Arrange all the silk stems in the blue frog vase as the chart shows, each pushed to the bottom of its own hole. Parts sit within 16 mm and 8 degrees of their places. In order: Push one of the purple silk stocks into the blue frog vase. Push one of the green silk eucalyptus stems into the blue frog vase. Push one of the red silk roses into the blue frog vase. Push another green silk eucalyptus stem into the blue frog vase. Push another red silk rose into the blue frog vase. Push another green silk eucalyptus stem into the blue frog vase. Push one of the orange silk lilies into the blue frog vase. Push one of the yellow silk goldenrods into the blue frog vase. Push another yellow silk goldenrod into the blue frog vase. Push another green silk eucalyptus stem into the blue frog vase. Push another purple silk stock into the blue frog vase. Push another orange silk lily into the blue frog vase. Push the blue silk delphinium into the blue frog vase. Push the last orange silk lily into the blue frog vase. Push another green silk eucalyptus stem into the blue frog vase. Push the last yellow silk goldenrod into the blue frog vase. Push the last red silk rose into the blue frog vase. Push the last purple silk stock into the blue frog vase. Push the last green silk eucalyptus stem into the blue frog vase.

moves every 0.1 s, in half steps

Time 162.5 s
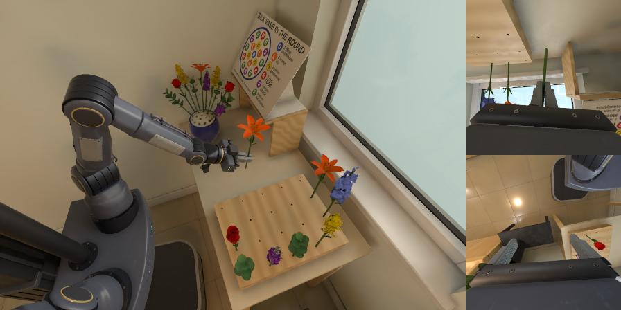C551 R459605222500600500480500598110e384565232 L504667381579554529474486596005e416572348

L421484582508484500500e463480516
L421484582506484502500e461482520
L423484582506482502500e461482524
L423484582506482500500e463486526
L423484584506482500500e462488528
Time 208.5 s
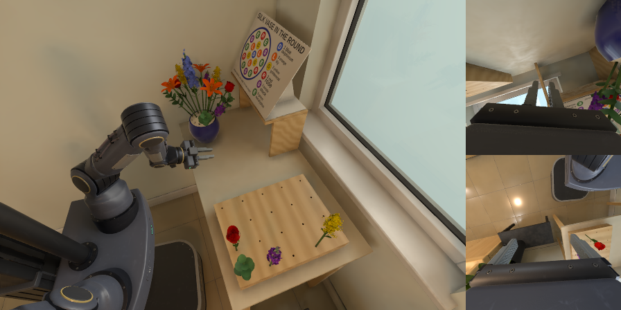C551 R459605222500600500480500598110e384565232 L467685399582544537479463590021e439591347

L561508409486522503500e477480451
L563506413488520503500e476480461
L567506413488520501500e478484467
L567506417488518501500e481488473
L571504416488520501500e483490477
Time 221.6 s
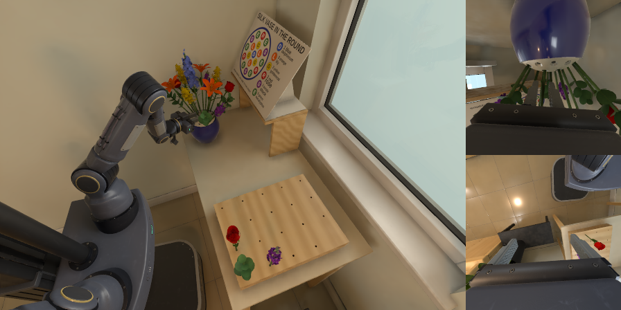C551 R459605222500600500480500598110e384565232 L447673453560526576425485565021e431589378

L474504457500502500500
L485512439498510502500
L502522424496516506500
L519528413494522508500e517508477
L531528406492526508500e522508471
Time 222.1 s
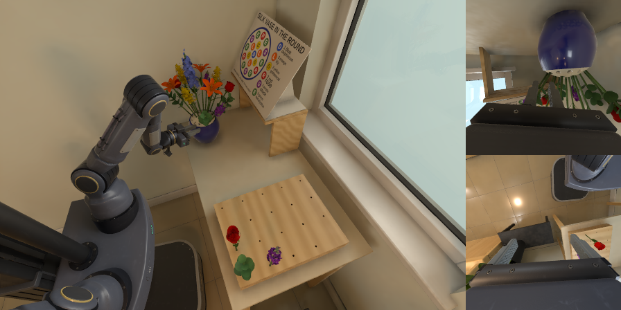C551 R459605222500600500480500598110e384566232 L447679433568532566435485575021e433590375

L539528402492528508500e518506469
L544528398492530508500e518506463
L543524402492530506500e514504459
L545520402494530506500e508500456
L544518398494530506500e505496452
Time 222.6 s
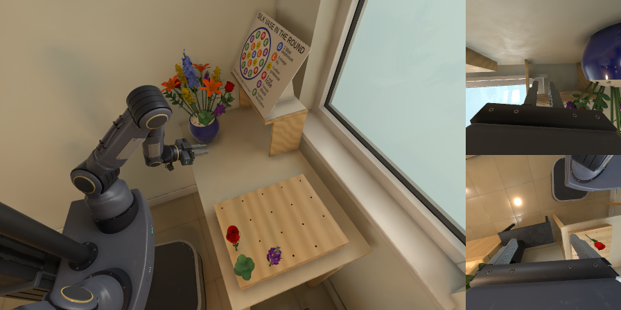C551 R459605222500600500480500598110e384565232 L459686406581540543459487590021e437591364

L542514398494530506500e503494450
L540512398494530506500e501492450
L538512398494530506500e497492450
L534510398494528504500e493492450
L532508396494526504500e489492449
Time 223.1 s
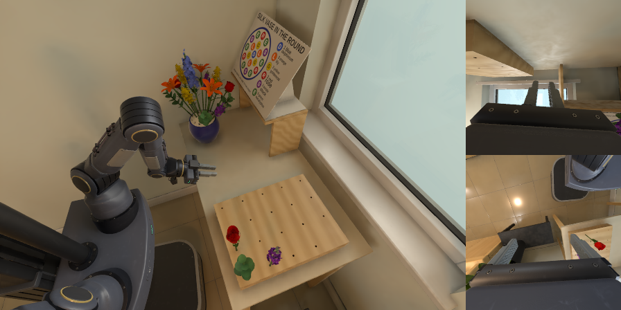C551 R459605222500600500480500598110e384565232 L470689377587546517485491598021e437589350

L528506393496528502500e489490447
L526506395496528502500e487492451
L524506393496526504500e483492451
L520504393496524504500e481492453
L518504391494526502500e482496453
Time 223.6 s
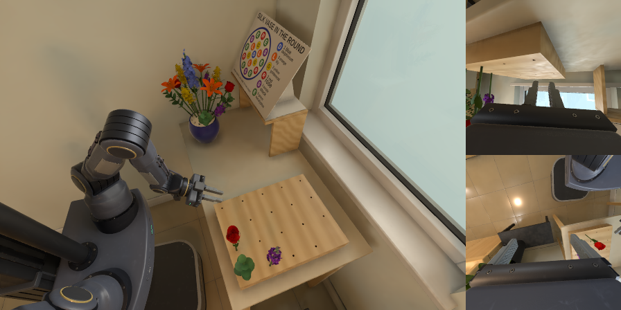C551 R459605222500600500480500598110e384565232 L477691348587549494510495599021e433587336

L516506395496524502500
L516506393496524502500
L514506395496524502500
L513506403496522502500
L511504414496518502500e486502467
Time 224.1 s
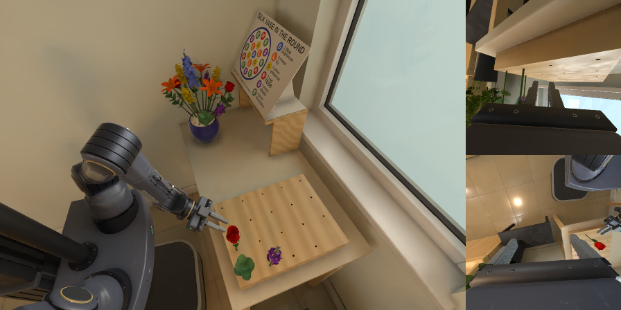C551 R459605221500600500480500598110e384565232 L482693320583550474530499595021e429587325

L508504426498514502500e488502469
L507502444498510502500e491502481
L504500464498508500500
L501500480
L498498492
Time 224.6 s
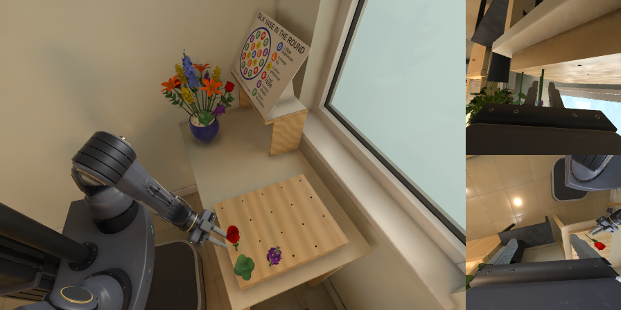C551 R459605221500600500480500598110e384565232 L483694308580550468537500593021e427588320

L498498498
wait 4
L498498504
hold
hold
hold
L504504500
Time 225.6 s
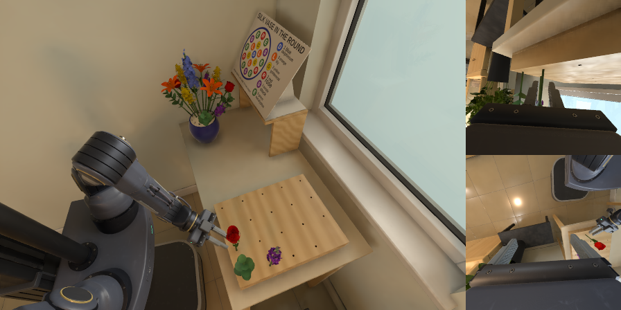C551 R459605221500600500480500598110e384565232 L483694308581550468537500593021e426587320

L510508497
L521512491
L529516490
L531512490
L527506489500502500479
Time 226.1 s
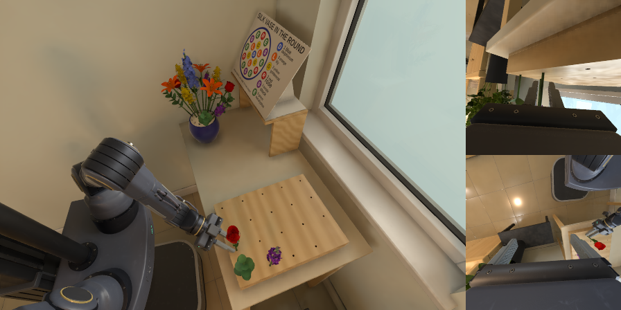C551 R459605221500600500480500598110e384565232 L490697306581550468537500593021e430591318

L518502493
L510500497500500500500
hold
L500498500
hold
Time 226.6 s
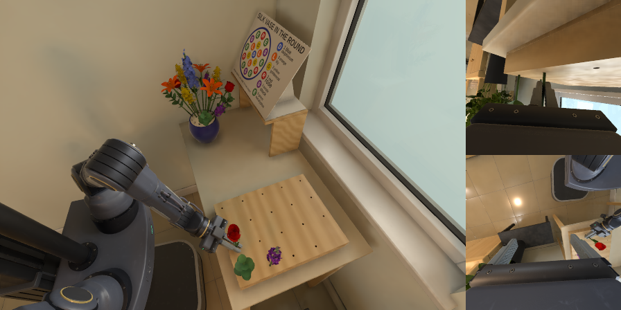C551 R459605221500600500480500598110e384565232 L493698304580550467538500593005e431592319

hold
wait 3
L500496502
L498488502
L498474502
L498454502
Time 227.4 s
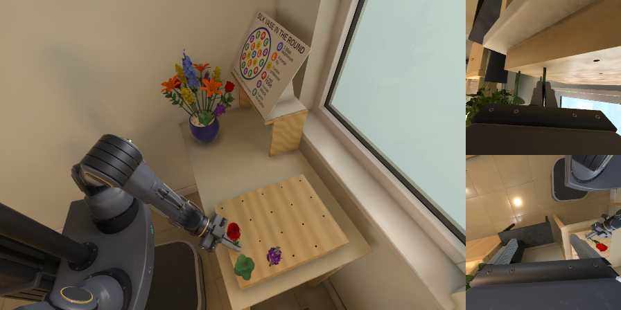C551 R459605221500600500480500598110e384565232 L493694304580550467538500593005e429590320

L498440502
L498440502
L498448504
L497464516500496498500e473476511
L494476534500492494500e484488503
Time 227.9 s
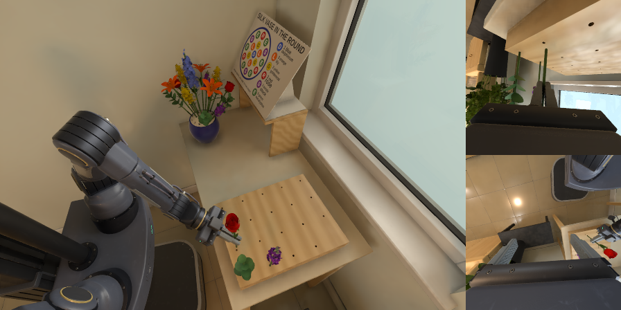C551 R459605221500600500480500598110e384565232 L493682307581549469536499593005e420579326

L491482558501486490500e492494504
L488482581501480486500e498498504
L485484601501474484500e504502504
L482484613503470484500e510506505
L478486613505468484500e516508503
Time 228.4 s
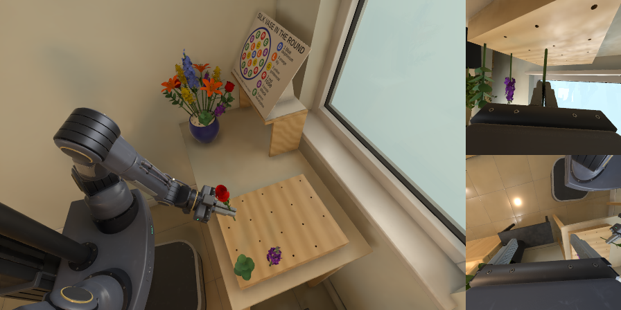C551 R459605221500600500480500598110e384566232 L489677332592538489514495599005e419579328

L476488617505466484500e522512501
L474490617507466486500e526516501
L470490615507466488500e528518505
L466490612507464488500
L464490608507464488500
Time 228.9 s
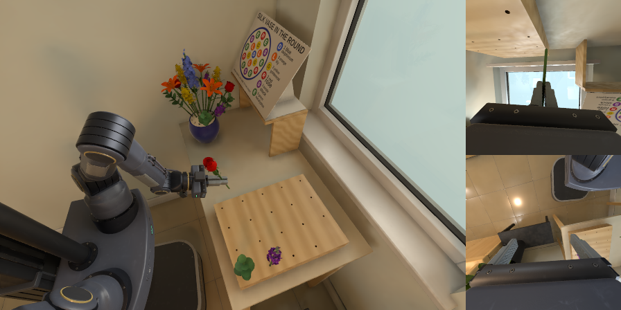C551 R459605222500600500480500598110e384565232 L482674362594527521481489598005e426583330

L460492610509462490500
L456492608508462492500
L452492604508462492500
L448492601508464492500e533528516
L447492597508464492500e531528518
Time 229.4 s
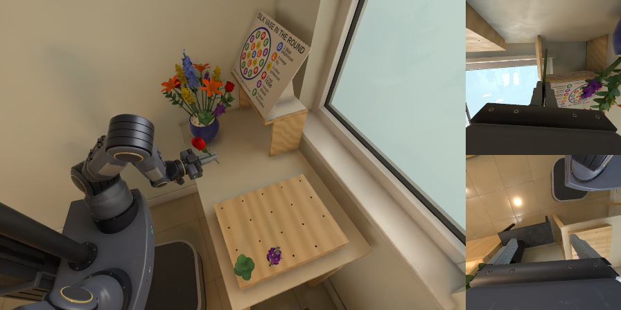C551 R459605222500600500480500598110e384565232 L469673391582517554448484584005e435589335

L443490595508464492500e529526526
L439490595508464492500
L435490595508464492500
L435486597510464493500
L437484597511464491500
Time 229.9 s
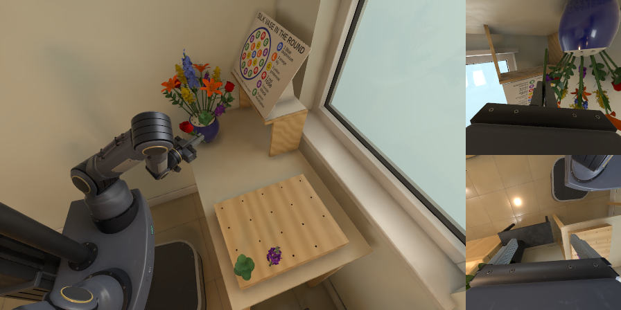C551 R459605222500600500480500598110e384565232 L453670417561507579423482561005e442596345

L443482593511468489500
L451482590509472488500
L470482574506478492500
L485484559506482492500
L496488540504488494500
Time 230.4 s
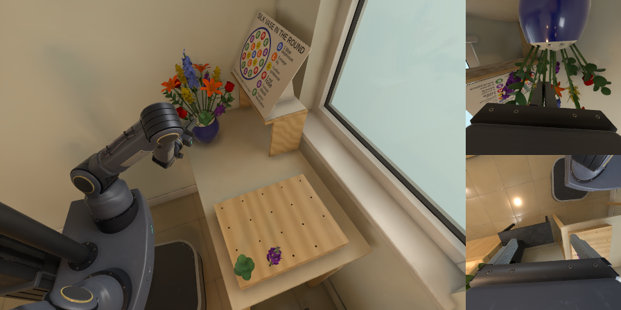C551 R459605222500600500480500598110e384565232 L445665438542496591410486541005e445599357

L501492524502494498500
hold
hold
L498500500
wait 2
L498502500
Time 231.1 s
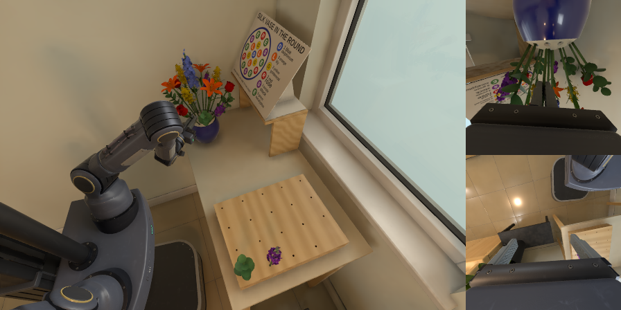C551 R459605222500600500480500598110e384565232 L445665440541495591409486540005e445599358

L498506502
L498508506
L498508506
L500510506
L500512508
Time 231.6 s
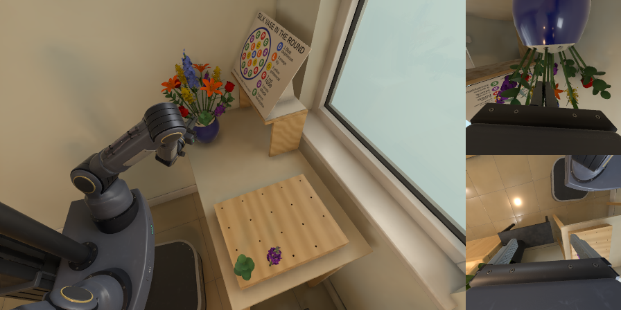C551 R459605222500600500480500598110e384565232 L445667441541495591409486540005e446601360

L499516512
L501520514
L501524516
L501524516
L501522514
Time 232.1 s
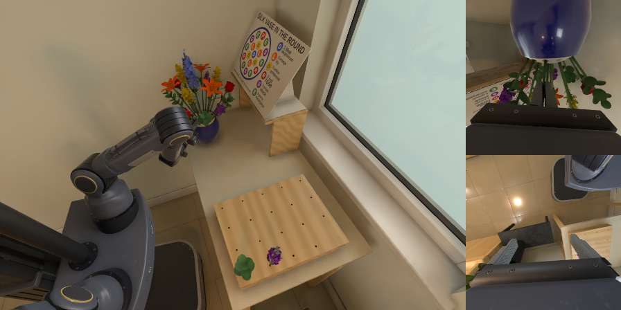C551 R459605222500600500480500598110e384565232 L446673445541495591409486540005e450608364

L501518512
L499514510
L500510506
L500506504
hold
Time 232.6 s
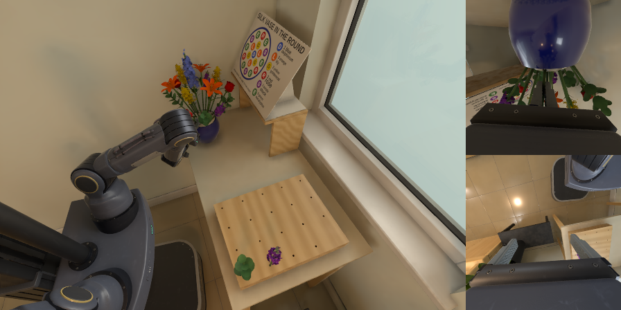C551 R459605222500600500480500598110e384565232 L446676447541495591409486540005e451612366

hold
hold
L498502502500500500516
L498500502
hold
hold
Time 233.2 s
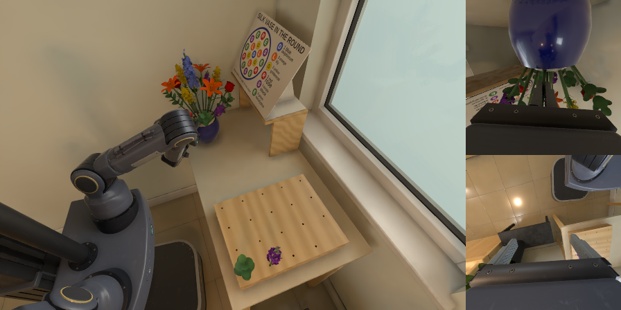C551 R459605222500600500480500598110e384565232 L446676447541494591409486540005e451612366

hold
L496500500
L493502490
L489506479
L488512467500502500500
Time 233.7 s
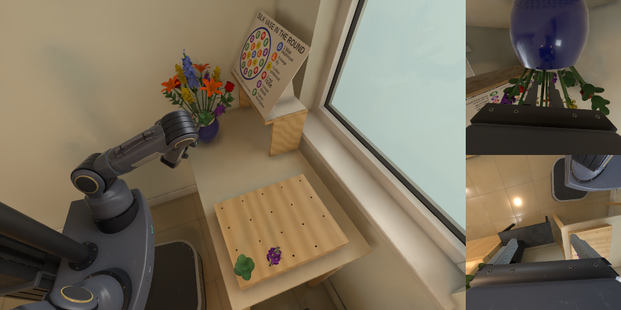C551 R459605222500600500480500598110e384565232 L445677445541495591409486540021e452613366

L488516453498506502500e513522477
L505516436496514506500
L524510425496522508500
L536510420493530512500
L544508420493534514500
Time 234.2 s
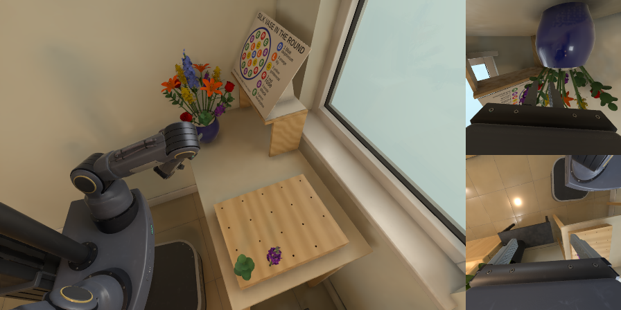C551 R459605222500600500480500598110e384565232 L449681428555501584418482554021e454615356

L548508422493534512500
L548506422493536512500
L548506424493536514500
L548506424493536512500
L546508424493534512500
